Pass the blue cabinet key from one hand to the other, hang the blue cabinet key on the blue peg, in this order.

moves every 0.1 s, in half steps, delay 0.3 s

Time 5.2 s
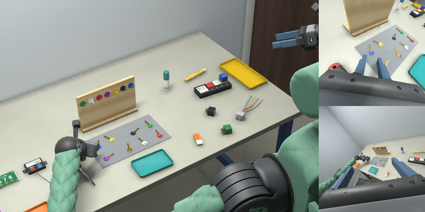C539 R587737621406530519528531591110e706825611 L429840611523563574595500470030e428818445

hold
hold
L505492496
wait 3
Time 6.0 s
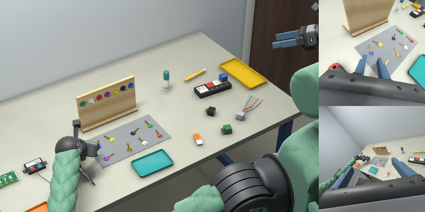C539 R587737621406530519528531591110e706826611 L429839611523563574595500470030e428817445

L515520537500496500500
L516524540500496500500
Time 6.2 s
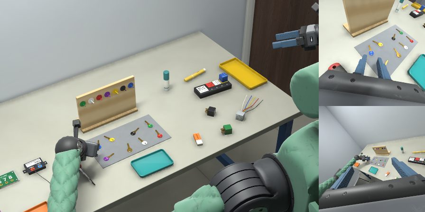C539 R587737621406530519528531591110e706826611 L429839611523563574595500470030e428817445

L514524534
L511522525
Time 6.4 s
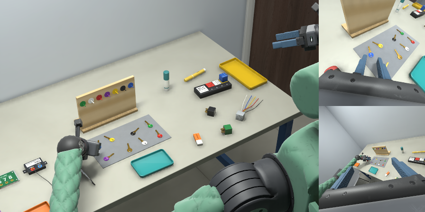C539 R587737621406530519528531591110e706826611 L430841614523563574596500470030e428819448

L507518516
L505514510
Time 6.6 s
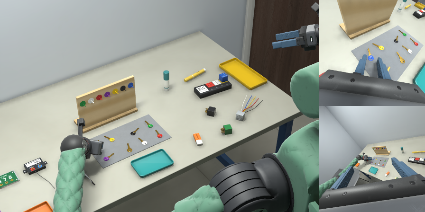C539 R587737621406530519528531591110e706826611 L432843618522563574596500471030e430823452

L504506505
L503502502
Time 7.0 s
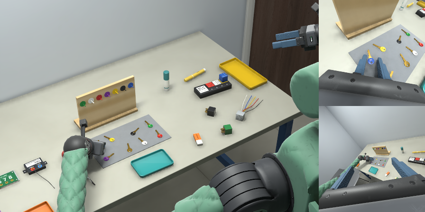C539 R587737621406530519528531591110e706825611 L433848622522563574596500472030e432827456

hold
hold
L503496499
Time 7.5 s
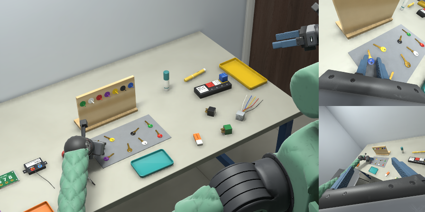C539 R587737621406530519528531591110e706825611 L433849622522563574596500472019e432827456

R493504500500498500500 L502482497
R479510504503496499500 L501464494500502500500
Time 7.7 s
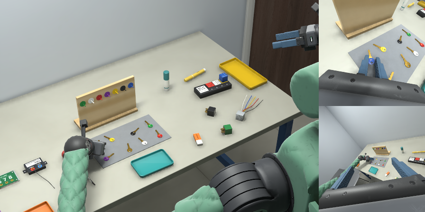C539 R587737621406530519528531591110e706825611 L433849622521563574596500472019e432827456

R467518508504494498500 L504444493500506500500
R459524510505492496500 L509434496501512498500
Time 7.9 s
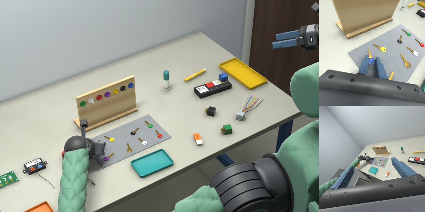C539 R587737621406530519528531591110e706825611 L433849622521563574596500472019e432827456

R451530512505490496500 L526428511502518501500
R442534514506488494500 L545428527502524504500
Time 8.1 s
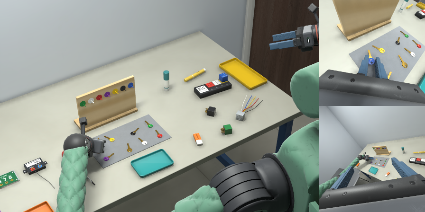C539 R583738622406530518527530592110e704826611 L433845622522563574596500472019e431826456

R437538516506486494500 L558432539503528507500
R434538516508486495500 L563436543507530509500
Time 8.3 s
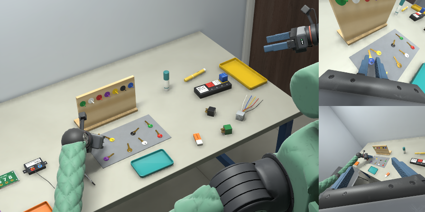C539 R580740623406531516525528593110e702827612 L434840622525563574595500469019e430824456

R434538516508486495500 L565438544509532512500
R434538516508488495500 L565438544511534513500
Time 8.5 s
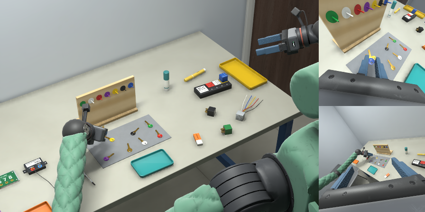C539 R572745625406533512521525595110e698828612 L439831625531563571591502459019e429823461

R432538515506488494500 L562436544511534516500
R434538516506488494500e445510507 L557444541513532517500
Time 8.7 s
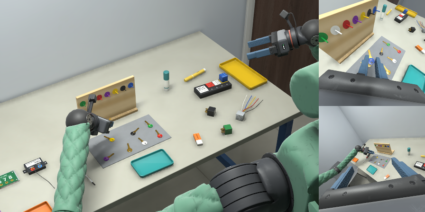C539 R565749627406534508516522596110e693829613 L445825630537562569586505450019e428822468

R434538516507486492500e445508507 L551448535516530519500
R434538516508486495460 L542460527516528519500
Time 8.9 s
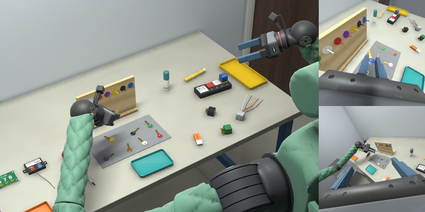C539 R558754629407536504512520597110e689830614 L451819634542562567579512440019e429822475

R435536515508486495460 L530468520517528522500
R432538515508486495460 L524476514518528525500
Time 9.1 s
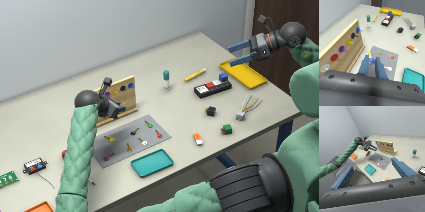C539 R550758631408538501508518598110e684831615 L457814639545561565570520432019e429822483

R436536518506488494460 L512486507524530531500
R434538516506488494460 L506492501530536536500
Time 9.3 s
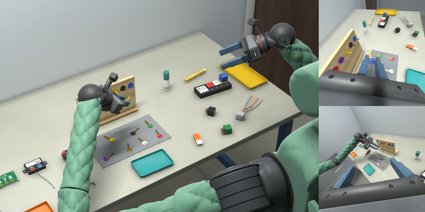C539 R543762633408540497503515599091e679831616 L461810642547561564562529427019e430821487

R434538516509488493468 L502496497535544547500
R434538516509486493500 L502496497538552553500
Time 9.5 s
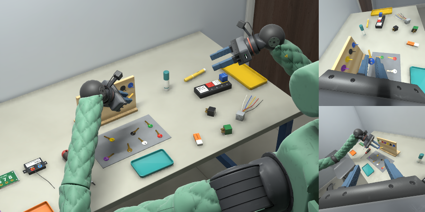C539 R536766635410542493498513599069e674831617 L463809643548561563551539423019e430821490

R433538518508486495500 L504496498546558560500
R435538519506488494500e439498505 L503496499550564565500
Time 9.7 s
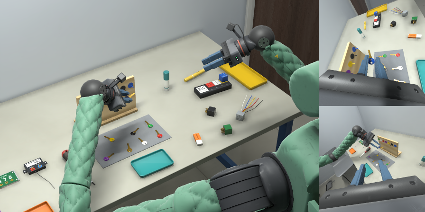C539 R529771637411544490494511599029e669831618 L463808643548561563534554423019e430820491

R433538518506488494500 L503496499554568570500
R434538516508488495500 L501496498553568571500
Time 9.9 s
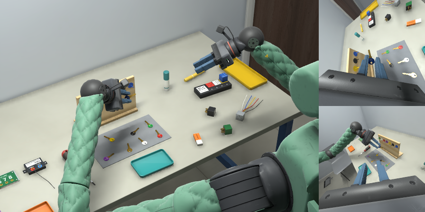C539 R524774638412546488491508599028e664830619 L463808643548561563514565426019e429819491

R437538516508488495500 L504496498553566571500
R436536518508486495500 L504496498553568571500
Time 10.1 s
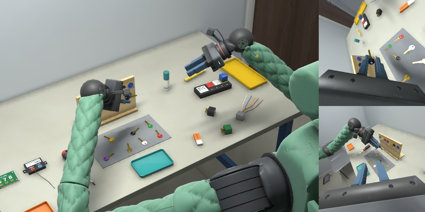C539 R515779641414549484485506599028e658829619 L463808643548561563474579444019e429819490

R436538518507486492500 L503496499553568571500
R433538518507488492500 L501496498553570571500
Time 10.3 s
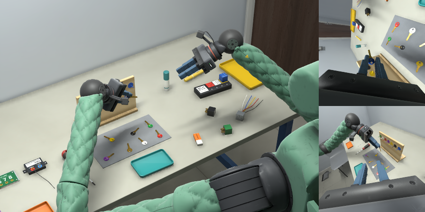C539 R509783642416550482481505598028e653828620 L462809643548561563451578462019e428818490

R434538516508488495500 L501496498553568571500
R434538516508488495500 L501496498552566569500
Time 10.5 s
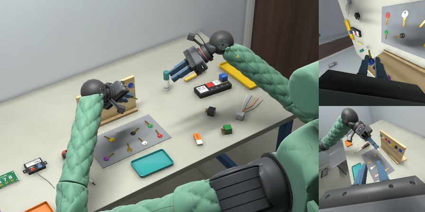C539 R502786644417552479477503597028e647827621 L463808643548561563427567490019e428817490

R439538512508488495500e429482497 L503496499548560564500
R441536509508488495500e430482496 L504496498546556560500
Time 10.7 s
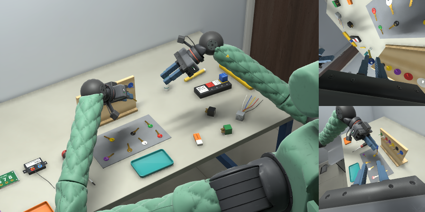C539 R493792647421556475471501596028e641824622 L463809643548562562413539528019e427816490

R446538500506488494500e436484494 L504496498539550551500
R454534496506488494500e442482496 L503496499531542542500
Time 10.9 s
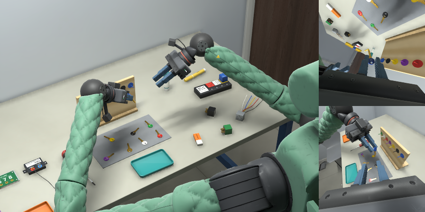C539 R486796648423558473467499594028e635823622 L462809643548562563416512553019e427816490

R462532489506490494500 L503494499524532533500
R469528486507492497500 L503496499520522526500
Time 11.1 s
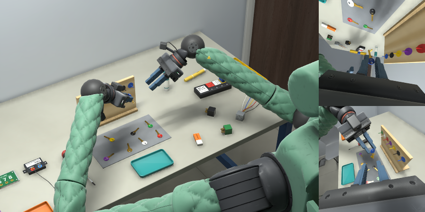C539 R480801649425560471462498592028e629821622 L463809643547561563428486568019e426815489

R478520489504494498500 L504496498512514514500
R486512492503496499500 L504496498507508509500
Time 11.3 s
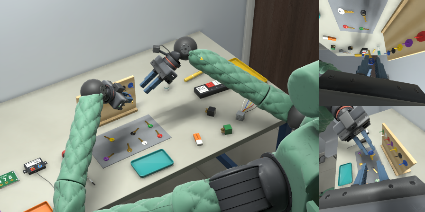C539 R475805649428562469458497591028e624819622 L462808643548562563441469575019e426815489

R494504494503498499500 L503496499502504504500
hold
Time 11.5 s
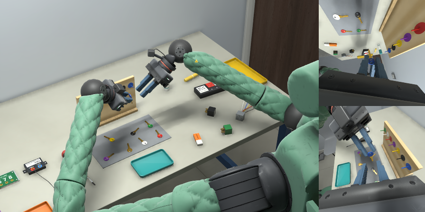C539 R472808647430563468455496589028e621819621 L462809643547561563449460576019e426814489

R503496499
hold
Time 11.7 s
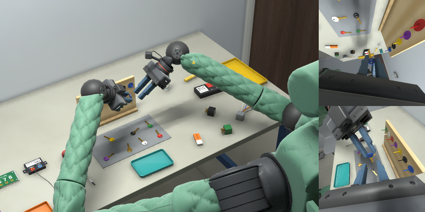C539 R470809647430564467454495589028e619818621 L463808643547561563452458577019e426814489

hold
hold
hold
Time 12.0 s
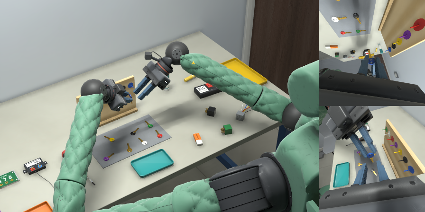C539 R470809647430564468454495589028e619818621 L463808643547561563452458577019e426814489

hold
R504492498
R507492497
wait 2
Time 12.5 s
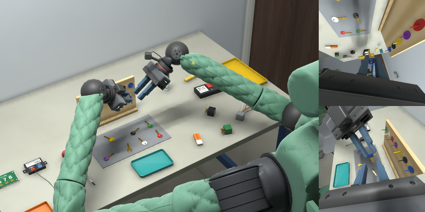C539 R470809647430564468454495589028e619818621 L463808643547561563452458577019e426814489

hold
R491506495500498500500
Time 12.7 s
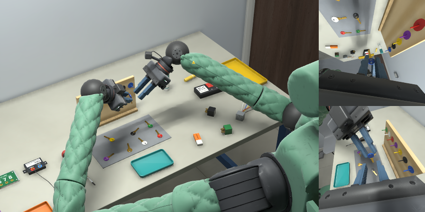C539 R471809646430564468454495589028e619818621 L463808643547561563452458577019e426814489

R484516492501496498500
R478522489
R480520490501498498500
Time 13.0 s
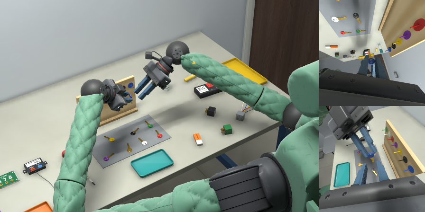C539 R471809646430564468454495589028e619818621 L463808643547561563452458577019e426814489

R483516490
R487510490
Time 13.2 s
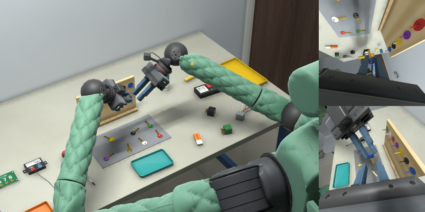C539 R469811646431565467453495588028e618818620 L463808643547561563452458577019e426814489

hold
hold
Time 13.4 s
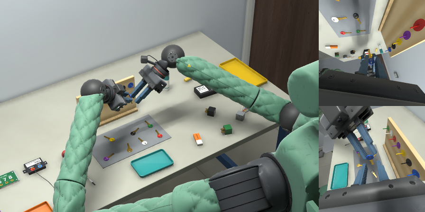C539 R467813645432565466452495588028e616818620 L462809643547561563452458577019e426814489

hold
R503496499500500500472
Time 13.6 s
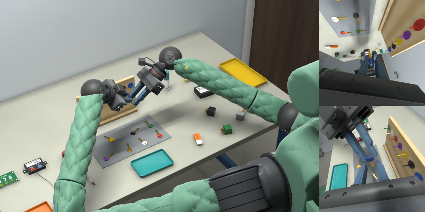C539 R465814644432565466452495588028e615818619 L463809643547561563452458577019e426814489

hold
hold
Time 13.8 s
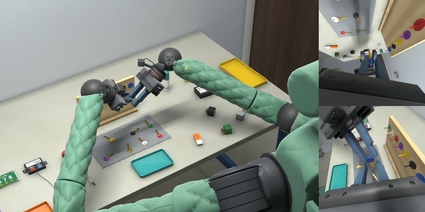C539 R465815644432565466452495588028e614818619 L463808643547561563452458577019e426814489

hold
hold
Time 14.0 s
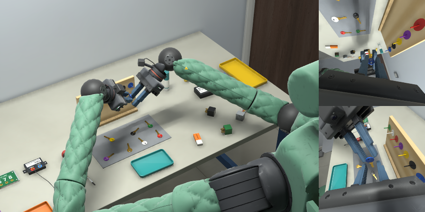C539 R465815644432565466452495588028e614818619 L463808643547561563452458577019e426814489

hold
L505496503502500501500
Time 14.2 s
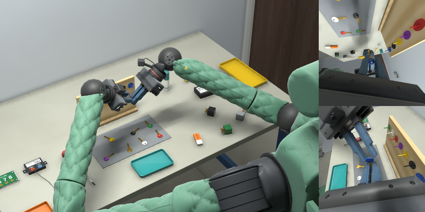C539 R465815644432565466452495588005e614818619 L463808643547561563452458577018e426814489

hold
R499496497 L505498499
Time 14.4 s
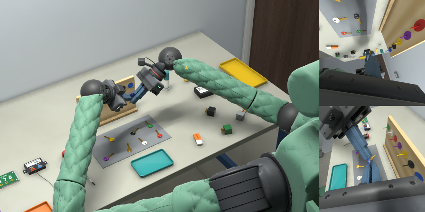C539 R465815644432565466452496588001e614818619 L462808643548562563452458577000e426814489

L505498499
R504496498 L503496499
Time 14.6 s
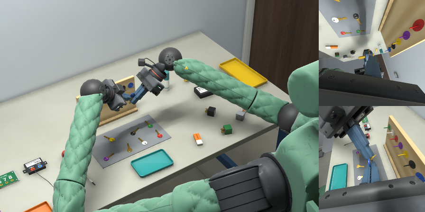C539 R465815644432565466452495588001e615818619 L462808643547561563452458577000e426814489

hold
hold
